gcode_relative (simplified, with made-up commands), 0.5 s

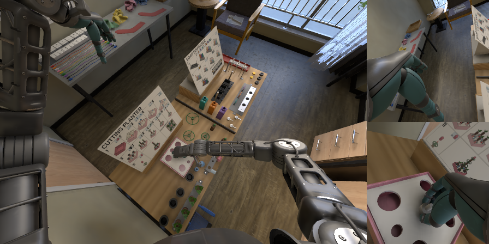R 346 -9 71, 1 2 -100, 23 97 2, 23, tips 15 27 124, 24 65 126, 5 65 125, -11 43 56. L 679 186 600, 0 0 -100, -98 18 0, 96, tips 15 12 123, 21 -106 124, 4 -106 125, -13 -107 122. Base. Head -10 66. Camera 219 -10 894, 40 -7 -91, -17 -99 0

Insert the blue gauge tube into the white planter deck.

T1 G91 G1 X0.1 Y-0.3 Z26.2 A0.0 B0.0 C-0.2 S50.3
T1 M100 (thumb) -0.1 -13.4 0.2
T1 M100 (index) 0.2 13.8 0.1
T1 M100 (middle) 0.5 14.2 0.2
T1 M100 (ring) 0.0 -1.7 6.8
